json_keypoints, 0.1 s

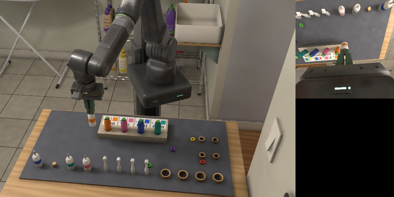R 348 -405 187, 0 0 -100, -43 -90 0, 4. Base. Camera 1273 -495 1026, -72 25 -65, 33 94 0
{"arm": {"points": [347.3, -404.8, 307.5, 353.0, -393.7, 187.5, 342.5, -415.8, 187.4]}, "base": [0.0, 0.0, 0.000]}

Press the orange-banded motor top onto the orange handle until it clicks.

{"arm": {"points": [330.4, -360.0, 317.9, 335.0, -350.1, 197.9, 326.2, -368.6, 197.8]}, "base": [0.1, -0.2, 0.000]}
